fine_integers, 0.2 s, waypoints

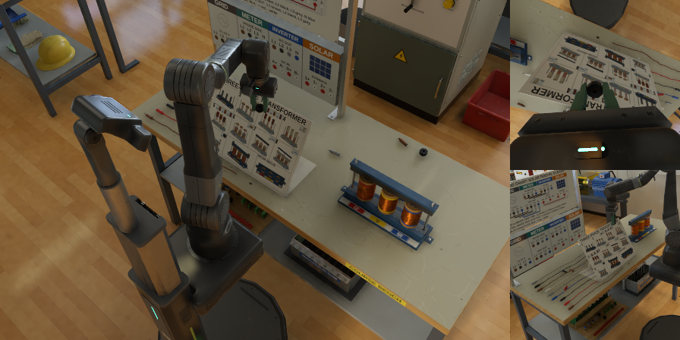R 440 115 300, 0 1 -100, -42 91 1, 28. Base. Camera -432 -712 1437, 45 45 -77, 66 -75 -5
43960,11519,29954,-6785,30616,112,2756,0,0,0

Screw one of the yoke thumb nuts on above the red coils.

45399,6848,30520,-9439,29948,-10,0,-5,22,1
